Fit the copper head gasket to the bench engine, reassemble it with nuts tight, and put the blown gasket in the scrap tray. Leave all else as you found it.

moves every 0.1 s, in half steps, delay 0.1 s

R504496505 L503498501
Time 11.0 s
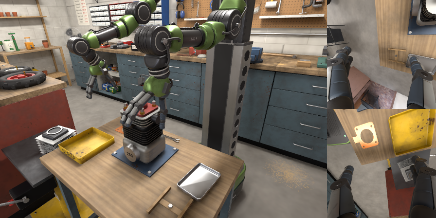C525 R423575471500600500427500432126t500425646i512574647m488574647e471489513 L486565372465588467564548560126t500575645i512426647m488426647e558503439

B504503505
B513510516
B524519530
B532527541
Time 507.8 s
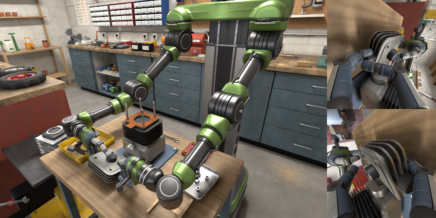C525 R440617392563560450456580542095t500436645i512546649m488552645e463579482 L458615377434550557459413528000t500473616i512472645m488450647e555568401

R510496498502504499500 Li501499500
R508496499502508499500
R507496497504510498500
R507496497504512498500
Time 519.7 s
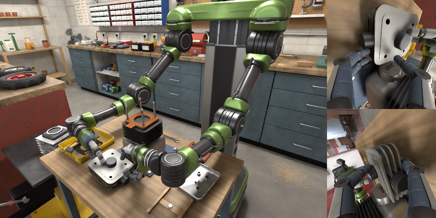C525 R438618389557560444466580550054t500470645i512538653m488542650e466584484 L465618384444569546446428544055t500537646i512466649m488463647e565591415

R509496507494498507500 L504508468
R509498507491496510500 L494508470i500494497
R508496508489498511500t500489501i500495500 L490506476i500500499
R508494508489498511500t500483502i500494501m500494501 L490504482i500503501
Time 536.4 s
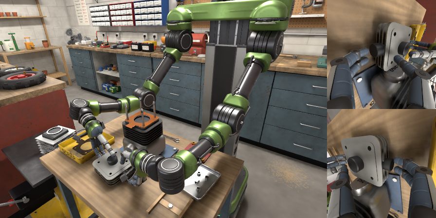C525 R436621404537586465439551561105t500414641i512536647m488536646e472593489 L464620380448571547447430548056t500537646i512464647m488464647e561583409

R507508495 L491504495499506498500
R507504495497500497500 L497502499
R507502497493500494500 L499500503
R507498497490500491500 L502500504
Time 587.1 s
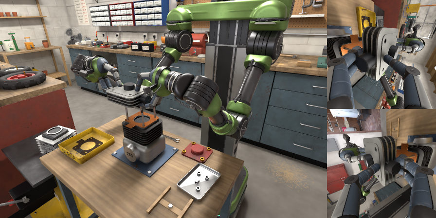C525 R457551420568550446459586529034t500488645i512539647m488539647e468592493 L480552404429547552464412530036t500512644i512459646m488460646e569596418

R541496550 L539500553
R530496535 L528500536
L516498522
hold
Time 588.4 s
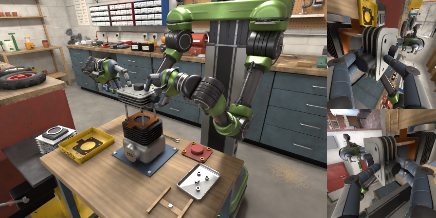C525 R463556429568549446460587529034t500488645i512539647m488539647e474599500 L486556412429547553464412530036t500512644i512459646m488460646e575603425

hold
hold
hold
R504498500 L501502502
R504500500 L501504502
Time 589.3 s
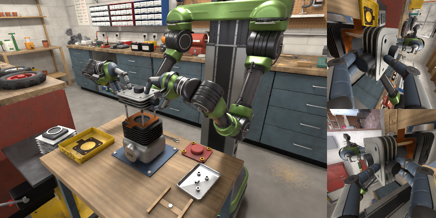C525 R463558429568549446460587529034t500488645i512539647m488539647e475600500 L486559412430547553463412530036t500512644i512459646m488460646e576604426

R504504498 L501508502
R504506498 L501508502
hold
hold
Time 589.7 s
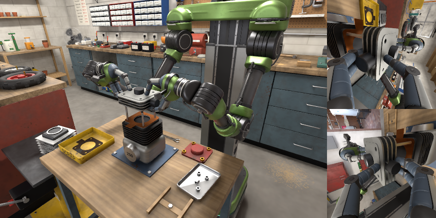C525 R463560429568549446460587529034t500488645i512539647m488539647e475601501 L486560412430547553463412530036t500512644i512459646m488460646e576604426

L503500503
hold
hold
hold
R504502500 L501506502
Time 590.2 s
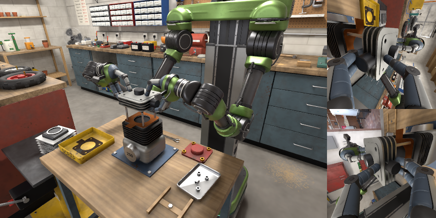C525 R463560429568549446460587529034t500488645i512539647m488539647e476601501 L486561412430547553463412530036t500512644i512459646m488460646e577605426

R504510500 L501514502
R504520500 L501522502
R504526500 L501528502
R504530500 L501532502
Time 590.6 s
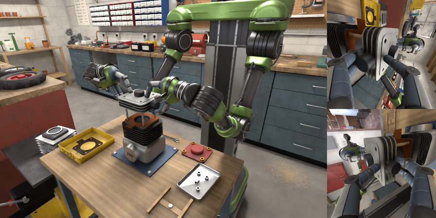C525 R463562429568549446460587529034t500488645i512539647m488539647e476601501 L486563412429547553463412530036t500512644i512459646m488460646e577605427

R504532500 L502536504
R504532500 L503536503
R504532500 L503534503
R504528500 L503530501
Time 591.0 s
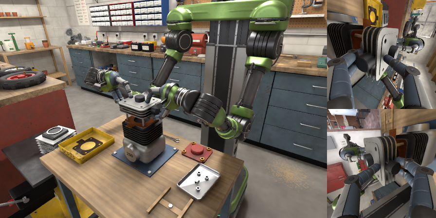C525 R463568429569549446460587529034t500488645i512539647m488539647e479603503 L486569412430547553464412530036t500512644i512459646m488460646e579607429

R504524500 L501526502
R504518500 L501520502
R504514500 L501516502
hold
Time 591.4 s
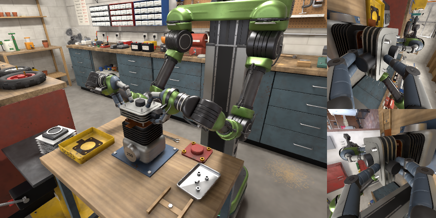C525 R463572429569549446460587529034t500488645i512539647m488539647e481605504 L486573412430547553464412530036t500512644i512459646m488460646e581608431

hold
R504498498
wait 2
R504500500 L503504501
R504504500 L503508501
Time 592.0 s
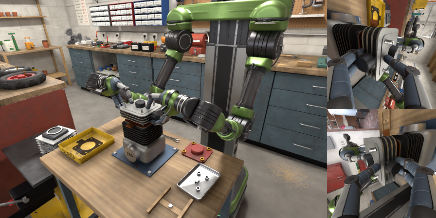C525 R463573429569549446460587529034t500488645i512539647m488539647e481605504 L486574412430547553463412530036t500512644i512459646m488460646e581608431

R504508500 L504510500
R504508500 L506510500
R503508501 L507510497
R503506501 L507508497
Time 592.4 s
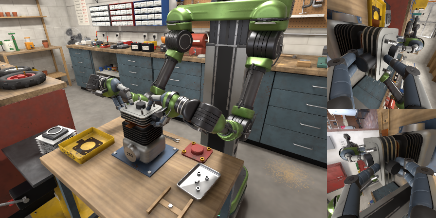C525 R463575429569549446460587529033t500488645i512539647m488539647e482606504 L486576412430547553464412530036t500513644i512459646m488460646e582609432

R503504501 L506506498t500503502i500505501m500504501
R503504501 L506506498t500506504i500508501m500508502
R503502501 L506506498t500507504i500511501m500509502
R503502501 L504504500t500506503i500514500m500512501
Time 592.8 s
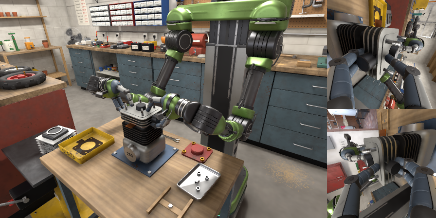C525 R463577429569549446460587529033t500488645i512538647m488538647e482606505 L486577411430547553463412529039t500517647i512461647m488461647e582609432

Lt500502501i500514498m500513499
Lt500496498m500511498
Lt500492495i500508498m500506498
Rt500501501 Lt500494497i500498499m500498499
R504500500 Lt500491496i500497498m500497498
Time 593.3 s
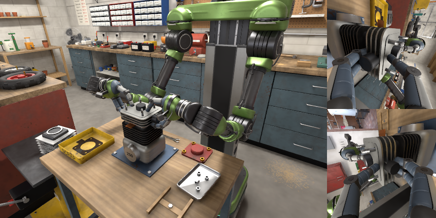C525 R463577429569549446460587529033t500487645i512537647m488537647e482606505 L487578411430548553463412530038t500520647i512465647m488465648e583609432

Rt500502502 Lt500489496i500497497m500498497
Rt500504501 Lt500512499i500500497
Rt500507499 Lt500513500i500503499m500502499
Rt500509497 Lt500514500i500506501m500505500
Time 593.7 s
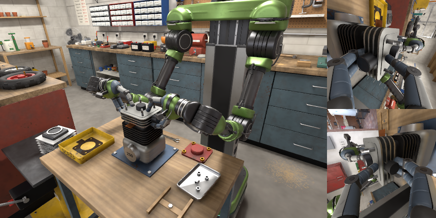C525 R463577429569549446461587529034t500485648i512536647m488536647e482606505 L486578411430547553463412530039t500518645i512461645m488461645e582609432

Lt500515500i500507503m500507502
Lt500509501m500507503
Lt500504501i500507503m500507503
Lt500499501m500506502
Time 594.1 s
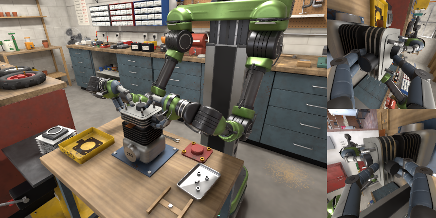C525 R463577429569549446461587529034t500486647i512537647m488537647e482606505 L487578411430548553463412530055t500536645i512464647m488464647e583609432

Li500505500m500505500
Li500503498m500503498
hold
hold
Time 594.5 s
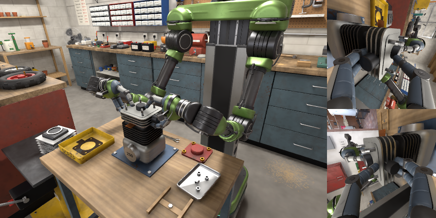C525 R463577429569549446460587529034t500486647i512537647m488537647e482606505 L487578411430548553463412530053t500535646i512465648m488465648e583609432

hold
hold
Rt500488499i500499500m500499500
Rt500492498i500499500m500499500
Rt500493497i500499500m500499500
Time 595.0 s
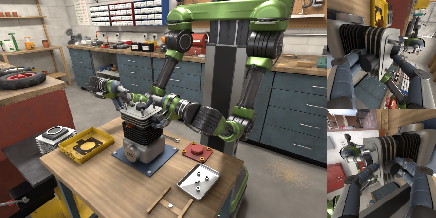C525 R463577429569549446460587529038t500482646i512537647m488537647e482606505 L487578411430548553463412530054t500535646i512464647m488465647e583609432

Rt500487499i500499500m500499500
Rt500483501i500499500m500499500
Rt500487502
hold
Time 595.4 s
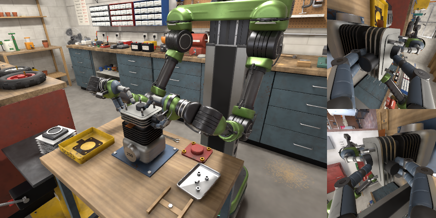C525 R463577429568549446460587529055t500466646i512538647m488538647e482606505 L487578411430548553463412530054t500535646i512464647m488465647e583609432

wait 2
R501500502 L504498500
R499500503 L506500498
R492502508 L510500494i500500499m500499499
R488500512 L517500489i500499499
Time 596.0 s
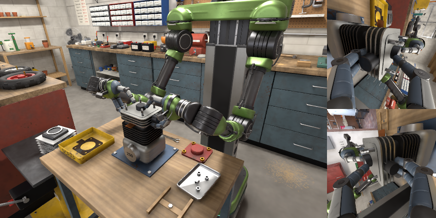C525 R463577429568549446460587529058t500463647i512537647m488537647e482606505 L487578411430548553463412530053t500535646i512465647m488465647e583609432

R480504519 L527500482i500498498m500498499
R471502525 L536500476
R464500533 L540500470i500499500
R458492535t500502499 L544496466i500500501m500500501
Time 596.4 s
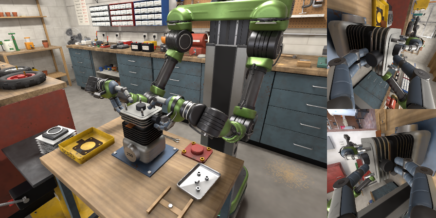C525 R459578432568549446460587529057t500463647i512537647m488537647e481606506 L491578408430547553463412530055t500535646i512463645m488463646e584610432

R458482535 L545486468i500501501m500501501
R461474531t500502499 L541476470t500499500
R475478523t500502500 L531478481m500501500
Rt500501500
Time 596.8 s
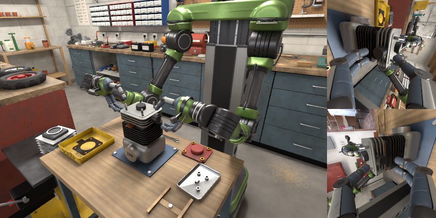C525 R452575437568549446460587529055t500465646i512537647m488537647e476603507 L498576403430548553463412530054t500535646i512464646m488464647e586609429

R498494505 L507494497
hold
hold
hold
Rt500490500i500506500m500506500
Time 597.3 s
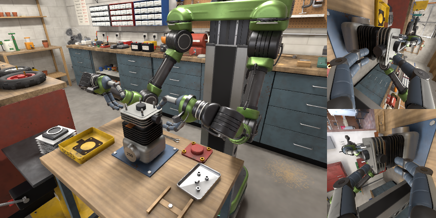C525 R451574438569549446460587529054t500466646i512537647m488537647e475602507 L499575402430548553463412530053t500535646i512464646m488464647e586609428

Rt500482500i500515500m500515500
Rt500478500i500521500m500522500
Rt500473500i500521500m500524500
Rt500478500i500523499m500523499
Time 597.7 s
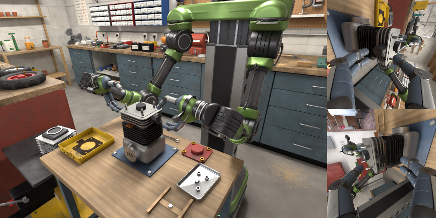C525 R451574438568549446460587529091t500446646i512554648m488554647e475602507 L499575402430548553463412530053t500535646i512464646m488464647e586609428

hold
Rm500508499
Rt500496499i500503500m500503500
hold
R503496501 L503496501
R503492501t500499500e499492498 L503492501e499492498
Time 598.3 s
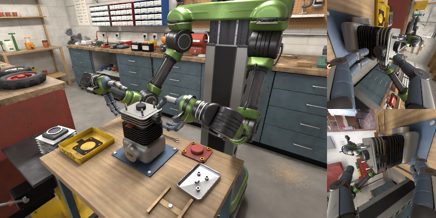C525 R451574438568549446460587529126t500426645i512574647m488574646e475602507 L499575402430548553463412530053t500535646i512464646m488464647e586609428

R503484501e499484498 L503484501e499484498
R503474501e499474498 L503476501e499474498
R503466501e499466498 L503466501e499466498
R503456501e499456498 L503458501e499456498
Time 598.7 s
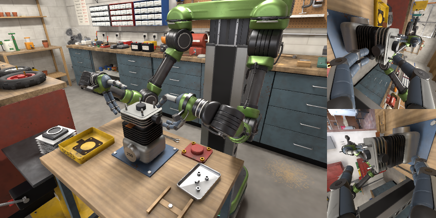C525 R451573438569549446460587529126t500425645i512574647m488574647e475601507 L499573402430548553463412530053t500535646i512464646m488464647e586607428

R503448501e499448498 L503448501e497448499
R503440501e497442499 L503440501e497442497
R503432501e495440498 L503434501e496440495
R501430502e494440496 L501432502e495440493
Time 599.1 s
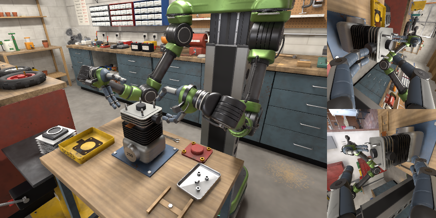C525 R451565438569549446460587529126t500425645i512574647m488574647e475593507 L499566402430548553463412530053t500535646i512464646m488464647e586599428

R501436502e495442498 L501436502e496442495
R501442502e497444499 L501442502e497444497
R503446501e499444498 L503444501e499444498
R503444501e499444498 L503444501e499444498
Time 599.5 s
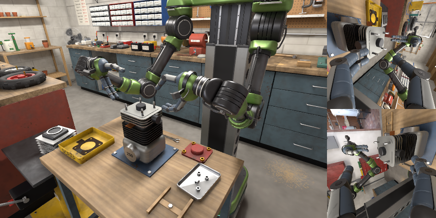C525 R451554438568549446460587529126t500425645i512574647m488574647e474584507 L499555402430548553463412530053t500535646i512464646m488464647e586590427

R503442501e499444498 L503442501e498444496
R503444501e499444498 L503446501e499444498
R503442501e499444498 L503444501e498444496
R503444501e499444498 L503446501e499444498
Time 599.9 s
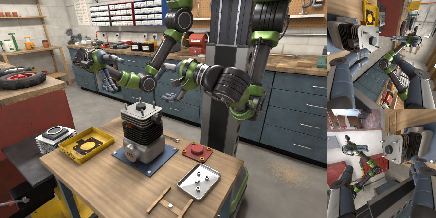C525 R451545438568549446460587529126t500425645i512574647m488574647e474575507 L499546402430548553463412530053t500535646i512464646m488464647e586581427

R503446501e499444498 L503446501e499444498
R503444501e499444498 L503442501e498442496
R503444501e499444498 L503444501e499442498
R503444501e499442498 L503444501e499442498
